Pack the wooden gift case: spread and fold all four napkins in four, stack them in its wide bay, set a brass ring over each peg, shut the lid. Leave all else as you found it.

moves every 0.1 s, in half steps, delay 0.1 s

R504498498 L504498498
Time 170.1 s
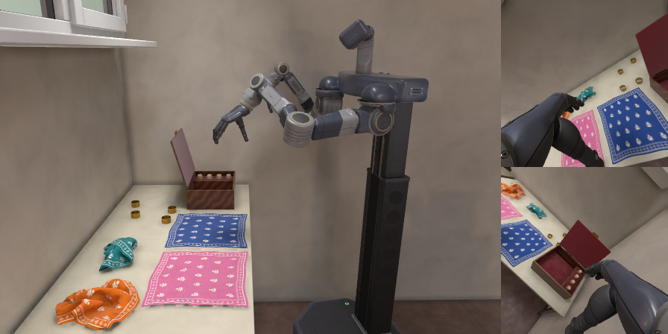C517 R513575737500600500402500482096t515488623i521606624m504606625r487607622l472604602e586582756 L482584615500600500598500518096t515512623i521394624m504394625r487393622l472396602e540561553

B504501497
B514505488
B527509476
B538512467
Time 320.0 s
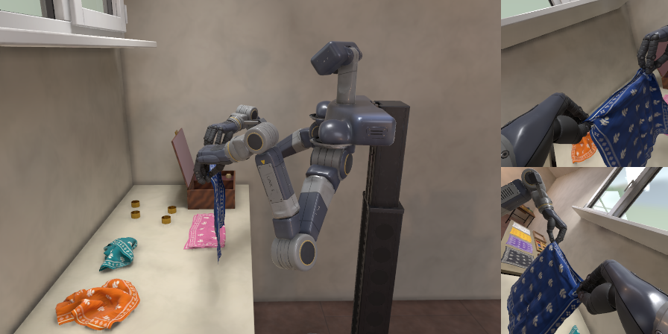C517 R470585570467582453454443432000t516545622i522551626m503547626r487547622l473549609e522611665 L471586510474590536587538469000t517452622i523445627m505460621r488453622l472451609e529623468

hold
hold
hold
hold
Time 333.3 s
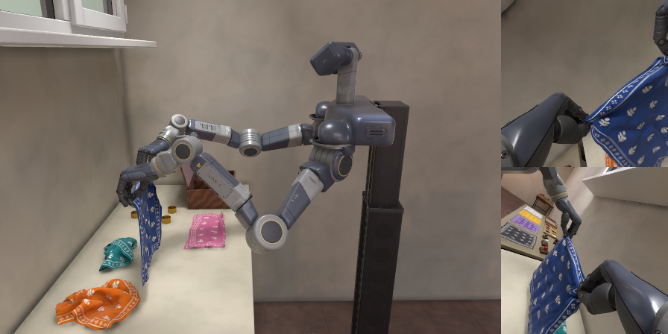C517 R415604563481591464459459418000t516546622i522551626m503546626r487547622l473549609e501591630 L416602503466594504593534489000t517451622i523445627m505460621r488453622l472451609e512614475

hold
hold
hold
hold
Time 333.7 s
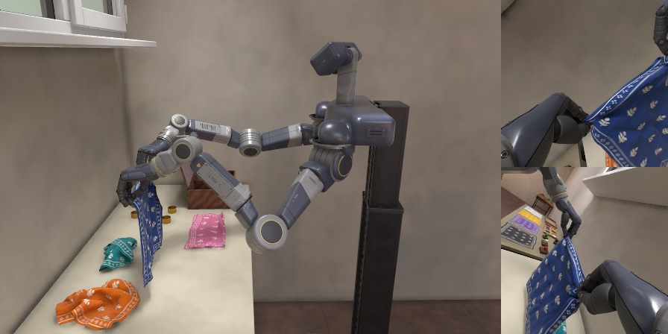C517 R415604563481591464459459418000t516546622i522551626m503546626r487547622l473549609e501591630 L416602503466594504593534489000t517451622i523445627m505460621r488453622l472451609e512614475

hold
hold
hold
hold
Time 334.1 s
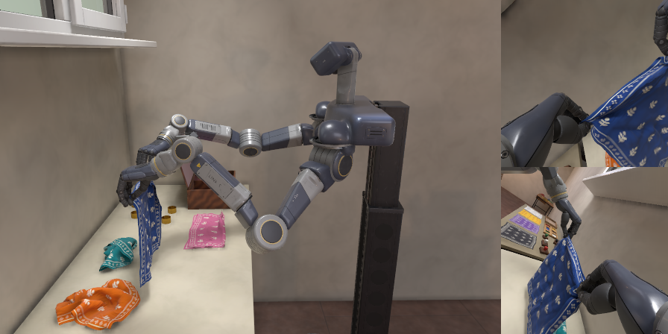C517 R415604563481591464459459418000t516546622i522551626m503546626r487547622l473549609e501591630 L416602503466594504593534489000t517451622i523445627m505460621r488453622l472451609e512614475

hold
hold
hold
hold
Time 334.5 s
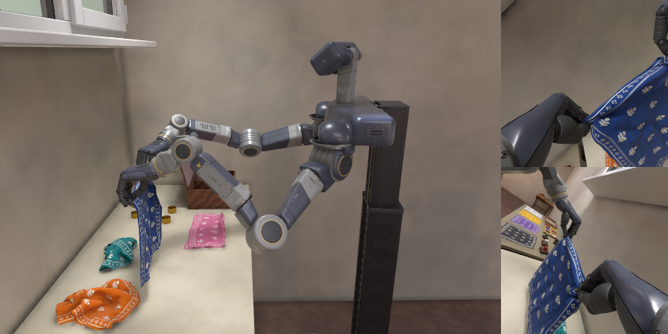C517 R415604563481591464459459418000t516546622i522551626m503546626r487547622l473549609e501591630 L416602503466594504593534489000t517451622i523445627m505460621r488453622l472451609e512614475

hold
hold
hold
hold
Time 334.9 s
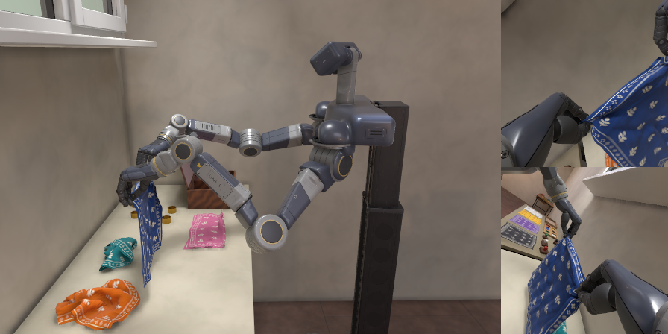C517 R415604563481591464459459418000t516546622i522551626m503546626r487547622l473549609e501591630 L416602503466594504593534489000t517451622i523445627m505460621r488453622l472451609e512614475

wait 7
R505506502 L504504503
R508514502 L505512502
R514520504 L512520501
R520524503502498499500 L519526501e520520496
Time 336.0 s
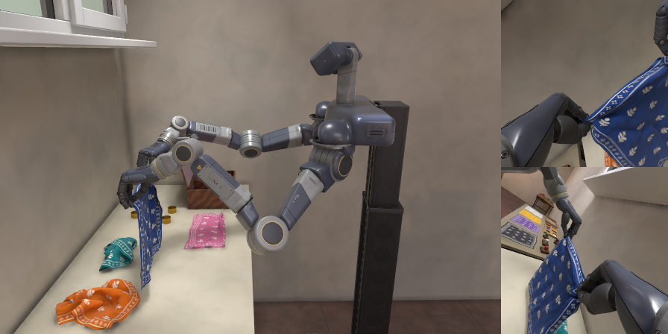C517 R416607563481591464459459418000t516546622i522551626m503546626r487547622l473549609e502593632 L417605503466594504593534489000t517451622i523445627m505460621r488453622l472451609e513616476

R530522502505496497500 L530526502
R539520502509494495500e509512520 L540522503
R545520503509494495500 L544520501
R545522503507494496500 L544522501
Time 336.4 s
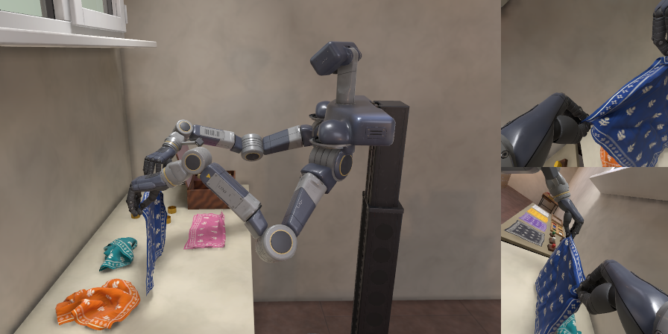C517 R423612563485594468461465415000t516546622i522551626m503546626r487547622l473549609e504597636 L424610503466594504593534489000t517451622i523445627m505460621r488453622l472451609e520623475

R542524502505496497500 L542526502
R539526502505496497500 L539528502
R539528502505496497500 L538528503
R539526502504496498500 L538528503
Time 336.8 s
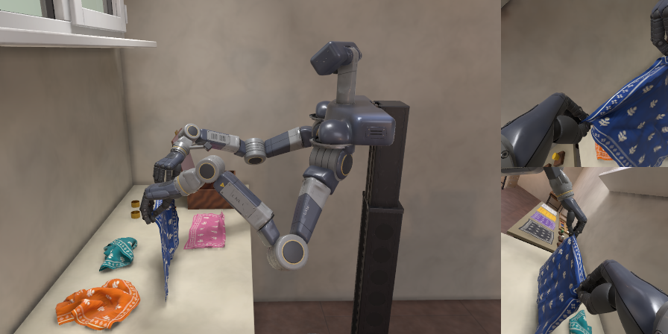C517 R431618563488595472463469412000t516546622i522551626m503546626r487547622l473549609e506603640 L432616503466594504593534489000t517451622i523445627m505460621r488453622l472451609e527630477

R540526503504496498500 L539530502
R540528503504498498500 L539530502
R539528502504498498500 L539528502
R538528503e516522517 L539528502
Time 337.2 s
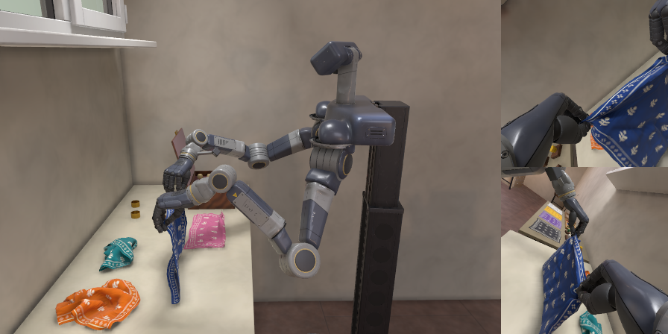C517 R440625563490596474464472411000t516546622i522551626m503546626r487547622l473549609e510610644 L440623504466594504593534489000t517451622i523445627m505460621r488453622l472451609e536637481

R538528503504498498500e516518517 L538530500
R538530503504498498500e516520514 L537530501
R537530501504498498500 L538530503
R538530503502498499500 L539530502e543524529
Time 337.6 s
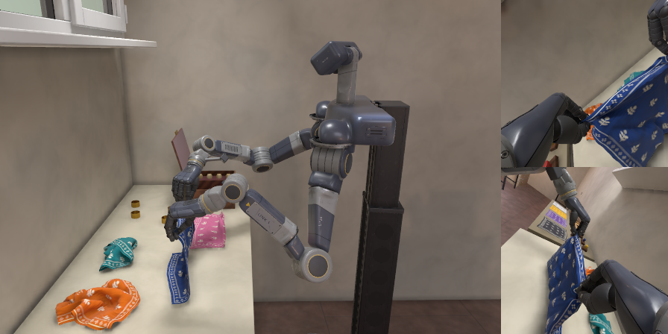C517 R448631563491597476465474410000t516546622i522551626m503546626r487547622l473549609e514614647 L448630504466594504593534489000t517451622i523445627m505460621r488453622l472451609e546644487

R538530503502496499500 L538530500
R537530501 L537530501
R535530502504498500500 L538530503
R536530503504498500500 L538530503
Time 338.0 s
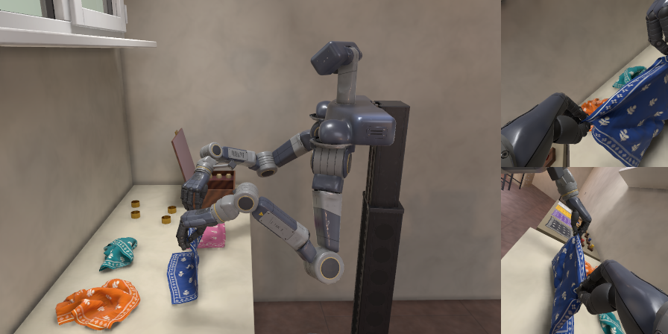C517 R455638563492597478467476409000t516546622i522551626m503546626r487547622l473549609e519620649 L456637504466594504593534489000t517451622i523445627m505460621r488453622l472451609e556649497

R536532503504498498500 L537532501
R535532502 L534532500
R535532502502498499500 L534532500
R535532502502498499500 L535532502
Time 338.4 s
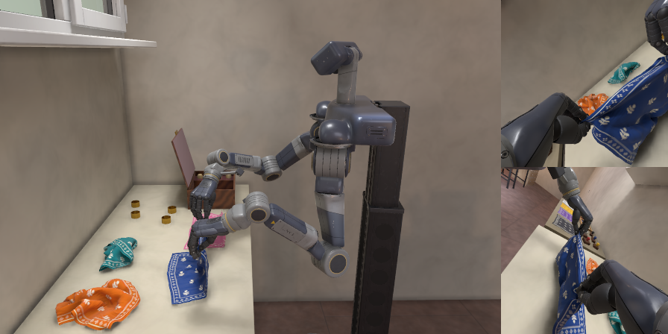C517 R463646564493598479468478408000t516546622i522551626m503546626r487547622l473549609e524626651 L463645504466594504593534489000t517451622i523445627m505460621r488453622l472451609e563653514

R535532502504498498500 L535534502
R534532500504498500500e520516508 L534534500
R534532500e520516508 L534534500
R535532502502498499500 L535534502e513484570
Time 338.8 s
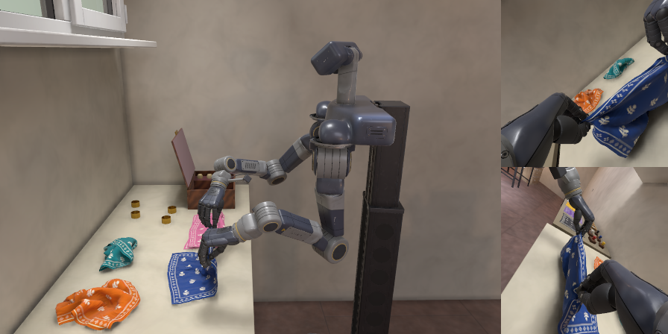C517 R470653564493598481469480407000t516546622i522551626m503546626r487547622l473549609e529630652 L471652504466594504593534489000t517451622i523445627m505460621r488453622l472451609e566651535

R537532501504496498500 L537534501
R534532500 L536534499
R534532500504498498500 L534534500
R534532500504498498500 L534534500
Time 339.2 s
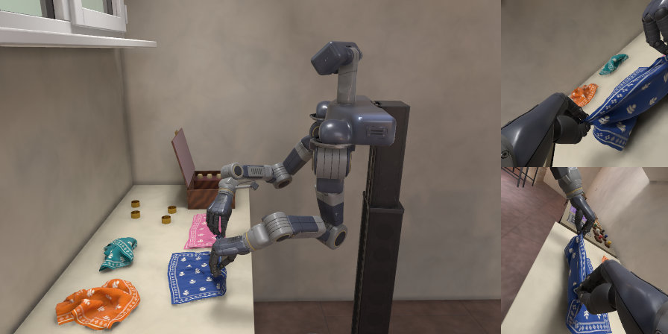C517 R477660564495598483470482406000t516546622i522551626m503546626r487547622l473549609e535634653 L478660504466594504593534489000t517451622i523445627m505460621r488453622l472451609e569647548

R534532500504498500500 L534534500
R534534500506496499500 L534532500
R534532500506496499500 L536532499
R535532502505496497500 L536532499
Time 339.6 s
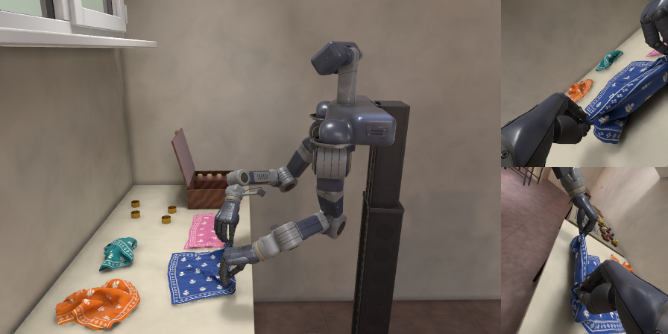C517 R484668564496599487473486405000t516546622i522551626m503546626r487547622l473549609e540638652 L485667504466594504593534489000t517451622i523445627m505460621r488453622l472451609e570642557

R537530501505496497500 L537532501e498482530
R536528499506496499500 L538530500e496482527
R534526500508496498500 L536526499e498486522
R530522500508496498500 L531522499
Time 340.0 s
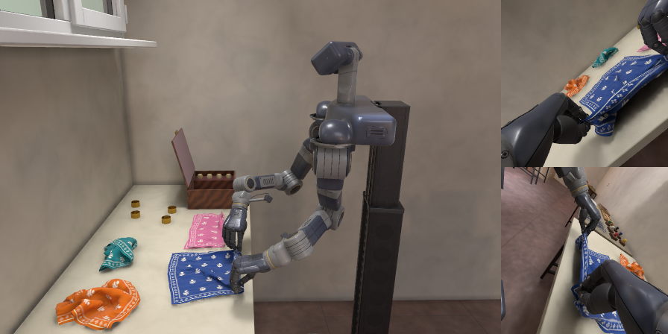C517 R492674564498600491475491404000t516546622i522551626m503547626r487547622l473549609e545641652 L493674505466594504593534489000t517451622i523445627m505460621r488453622l472451609e570639563

R523516501506496499500 L524516498
R518510500504496500500 L515510499
L509504500
hold
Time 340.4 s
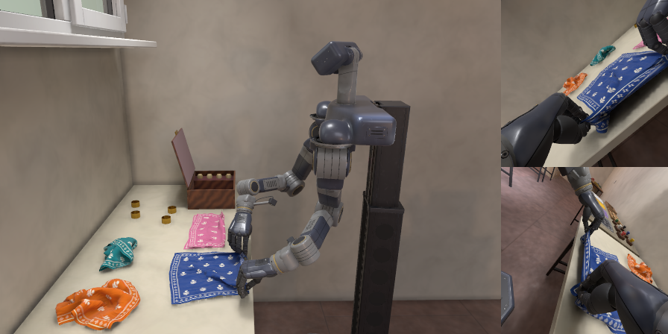C517 R495677564498600494478494403000t516546621i522551626m503547626r487547622l473549609e547642652 L496677505466594504593534489000t517451622i523445627m505460621r488453622l472451609e570637565

hold
hold
R505500502502500499500 L507500501499500498500
R508500502 L514500501499500494500
R513500502502500499500 L520500503499500489500
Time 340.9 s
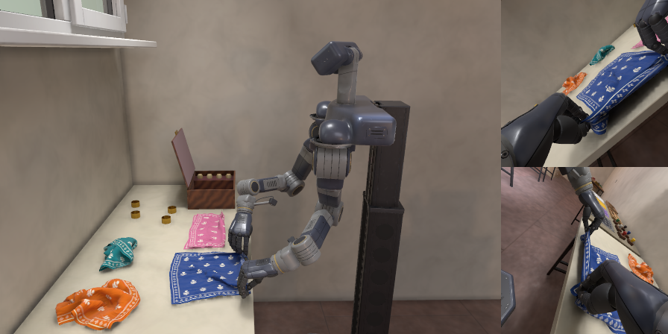C517 R496677565499600495478495403000t516546621i522551626m503547626r487547622l473549609e547642652 L498677505469595503594531488000t517451622i523445627m505460621r488453622l472451609e571637565

R515502503 L525502505500500487500
R516504505503500501500 L532504505499500485500
R516502505504500500500 L538504507497500481500
R519502506 L539502509499500480500e502488512
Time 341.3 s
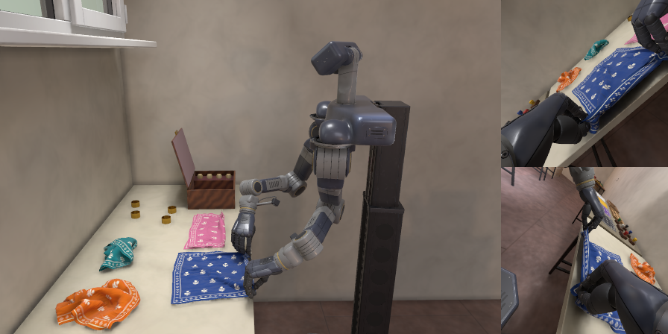C517 R499677565499600497478497403000t516546621i522551626m503547626r487547622l473549609e549643652 L505678506480598502597521488000t517451622i523445627m505460621r488453622l472451609e572635567

R519504506504500498500e510500506 L536502508499500480500
R518504504504500500500e506500506 L531504506498500483500
R516502505 L528504505499500485500
R511500503502500499500 L522502504498500488500
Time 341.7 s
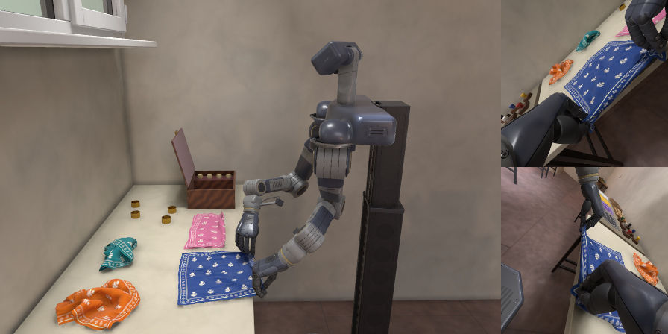C517 R503678567500600499478499403000t516546621i522551626m503547626r487547622l473549609e552643653 L512679508492600501599508488000t517451622i523445627m505460621r488453622l472451609e573633570

R508500502 L515500503500500491500
L509500500
hold
L502500499
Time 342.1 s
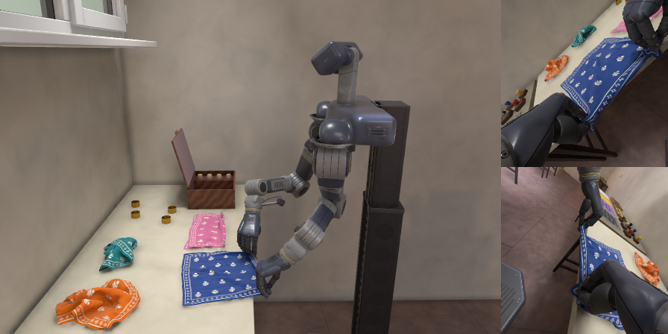C517 R503678567500600500478500403000t516546621i522551626m503547626r487547622l473549609e552644653 L514679509496600500599504488000t517451622i523445627m505460621r488453622l472451609e574632570

hold
Rt504528484i496477489m502490494
Rt502517491i498487494m501498496r500507501l498507501
Rt499493501i499506500m500511499r499516501l498519502
Rt498475503i500519500m500526500r500524500l500526500
Rt498469504i498521500m501525501r500518500l501519499
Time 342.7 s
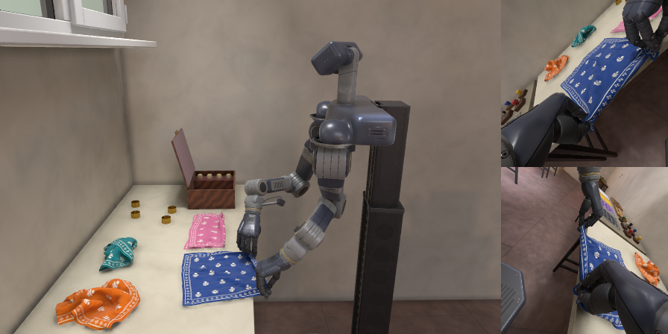C517 R503678567500600500478500403001t516540622i522557626m503557625r486561623l471565611e552643653 L514679509496600500599504488000t517451622i523445627m505460621r488453622l472451609e574632570

Rt499476502i499518499m501518500r501508499
Rt500491500m501507500r501507499l501505499
Rt500499500m500502500
hold
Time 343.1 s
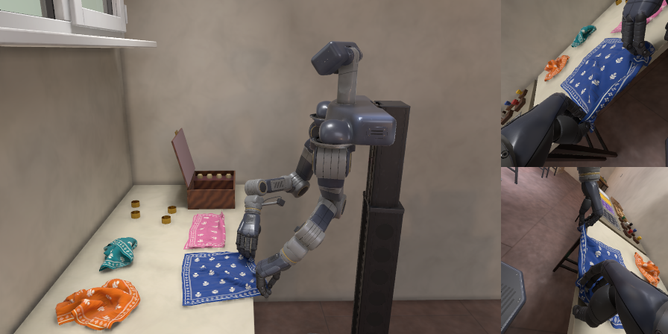C517 R503678567500600500478500403041t515518624i521574625m504575625r488573622l472576609e552643653 L514679509496600500599504488000t517451622i523445627m505460621r488453622l472451609e574632570

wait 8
R502500499
R501500497
hold
hold
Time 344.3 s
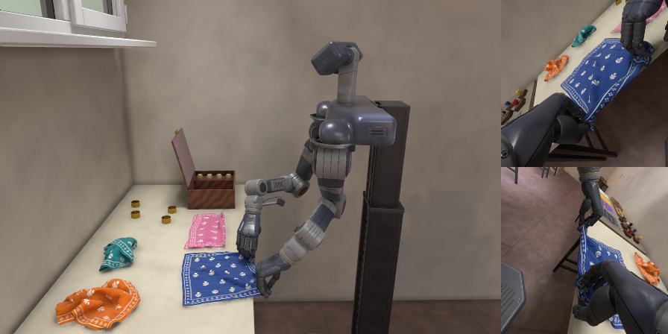C517 R503678567500600500478500403041t515519625i521574625m504575625r488575621l473577609e552643653 L514679509496600501599504488000t517451622i523445627m505460621r488453622l472451609e574632570

hold
R503488501500502500500t500495500i500505501m500505500r500505500l500505500
R504478503500504500500
R504466503500508500500t500496500i500504500m500504500
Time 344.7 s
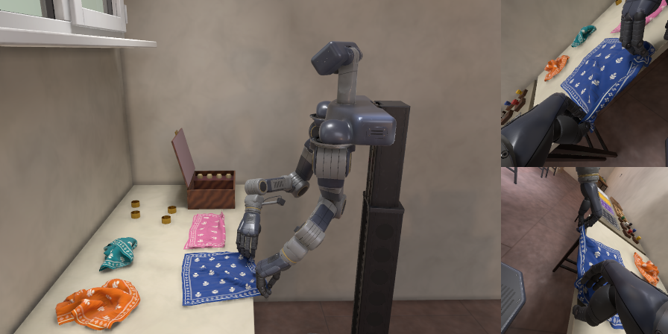C517 R504675567500600500476500403049t515515625i521579626m504579625r488579621l473581609e552643653 L514679509496600501599504488000t517451622i523445627m505460621r488453622l472451609e574632570

R504456503500512500500
R501458502500518500500
R495468503500524500500
R488476504500524500500
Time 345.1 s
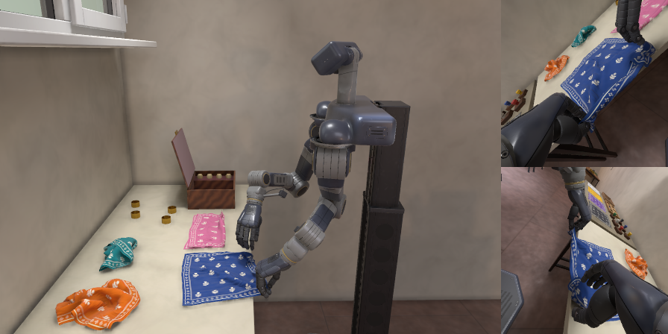C517 R503668568500600499463499407050t515514625i521579625m504579625r488580621l473582609e552644652 L514679509496600501599504488000t517451622i523445627m505460621r488453622l472451609e574632570

R484480504501524502500
R481484503501526502500
R480486501500526500500
R479488502500524500500
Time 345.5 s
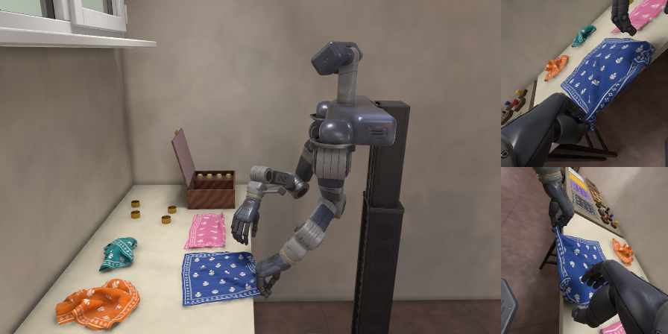C517 R499664569500600500446499416050t515514625i521579625m504579625r488580621l473582609e551644650 L514679509496600501599504488000t517451622i523445627m505460621r488453622l472451609e574632570

R477492503500524500500
R479494502500524500500
R481496503500526500500
R481498503500526500500
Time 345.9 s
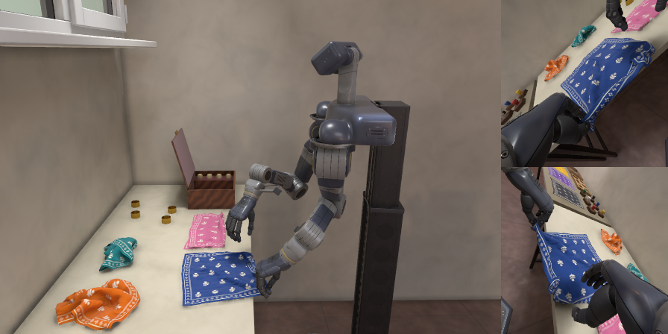C517 R494663569500600500432500427050t515514625i521579625m504579625r488580621l473582609e550645648 L514679509496600501599504488000t517451622i523445627m505460621r488453622l472451609e574632570

R481500503500524500500
R481500503501524502500
R481498503501526502500
R481500503500526500500
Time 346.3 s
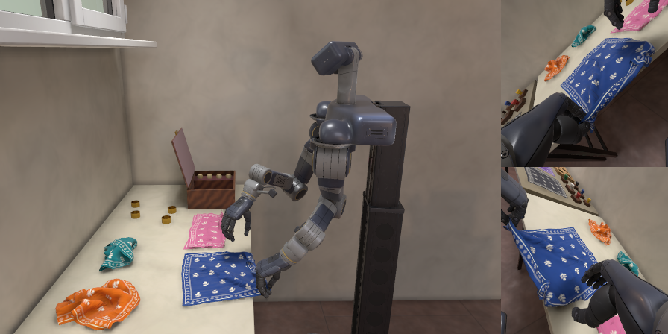C517 R489663570500600500419500442050t515514625i521579625m504579625r488580621l473582609e549645645 L514679509496600501599504488000t517451622i523445627m505460621r488453622l472451609e574632570

R480500501500524500500e483494493
R480500501500524500500
R481500503500524500500
R483502502500524500500
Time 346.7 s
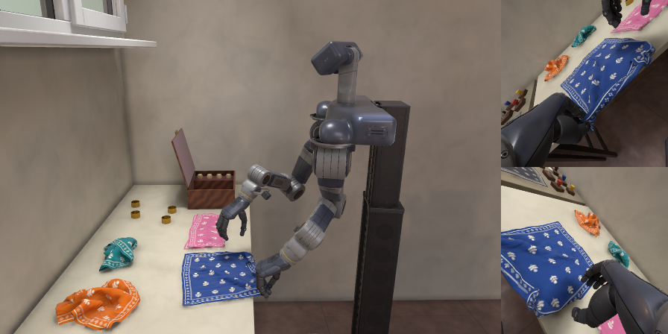C517 R484663571500600499409500458050t515514625i521579625m504579625r488580621l473582609e546644643 L514679509496600501599504488000t517451622i523445627m505460621r488453622l472451609e574632570

R483504502501524502500
R480504501501526502500
R480504501500526500500
R483504502500522500500
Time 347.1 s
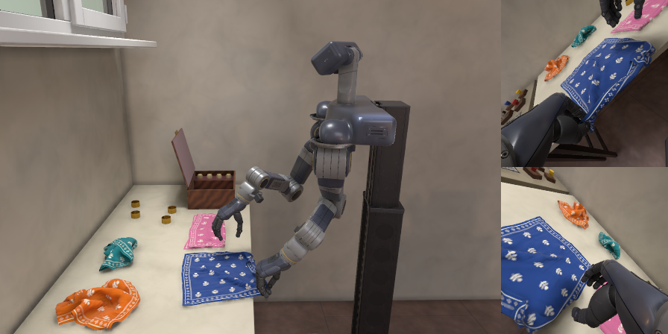C517 R480664571500600500403500476050t515514625i521579625m504579625r488580621l473582609e543644640 L514679509496600501599504488000t517451622i523445627m505460621r488453622l472451609e574632570

R486504503500518500500
R489504501500514500500
R494502501500510500500
R498500501
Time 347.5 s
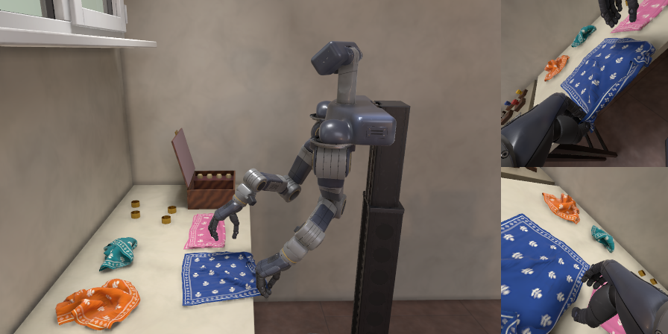C517 R477665572500600499401500487050t515514625i521579625m504579625r488580621l473582609e541643638 L514679509496600501599504488000t517451622i523445627m505460621r488453622l472451609e574632570

hold
R502500499
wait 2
R502504499501502502500
R502512499
R501520497500504500500
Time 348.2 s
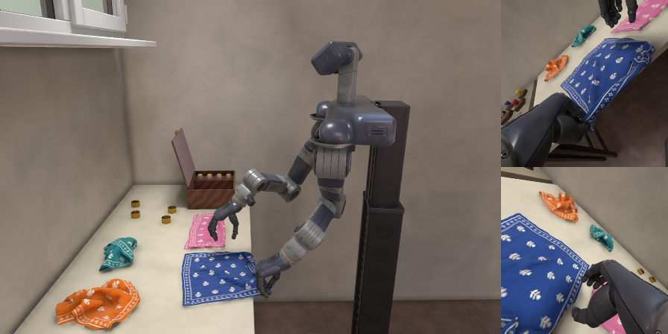C517 R477666572500600500401499488050t515514625i521579625m504579625r488580621l473582609e541643638 L514679509496600501599504488000t517451622i523445627m505460621r488453622l472451609e574632570

R499524498500506500500
R497530499
R499536498499504503500e510506502
R499538498e513506502
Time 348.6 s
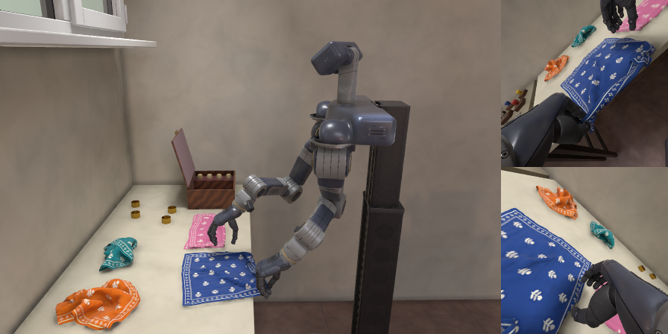C517 R476672571500600500400500491050t515514625i521579625m504579625r488580621l473582609e543645638 L514679509496600501599504488000t517451622i523445627m505460621r488453622l472451609e574632570

R502536499500502500500
R501532502
R500528500
R502522499
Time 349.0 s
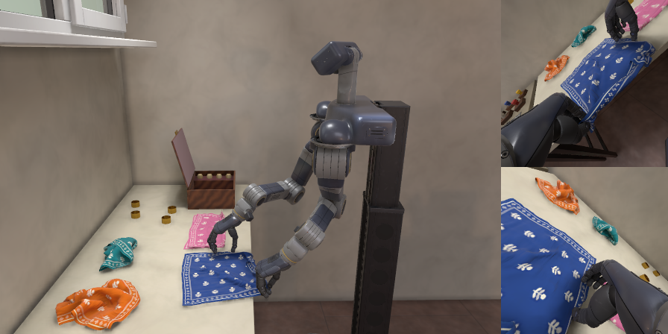C517 R476680571499600500400499493050t515514625i521579625m504579625r488580621l473582609e546646637 L514679509496600501599504488000t517451622i523445627m505460621r488453622l472451609e574632570

R502514499
R503506501
R503506501
hold
